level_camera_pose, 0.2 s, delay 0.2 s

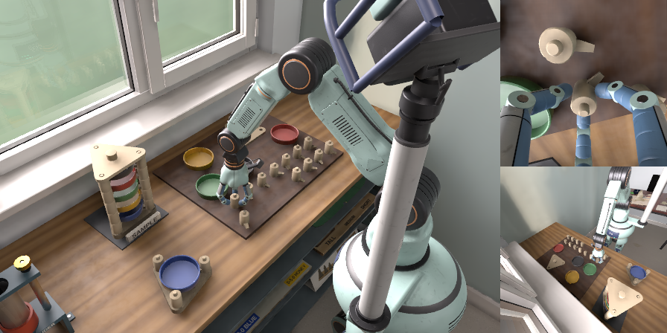R -32 995 967, 0 100 1, -2 1 -100, 32, tips 0 -24 147, 21 12 146, -21 12 146. Base. Camera 1041, 1 66 75, 100 -2 0
R492749492500600501498501400032t500500500i500500500m500500500 B500500500

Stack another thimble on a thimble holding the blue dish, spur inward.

R492749492500600501498501400012t500504500i497499500m502498500
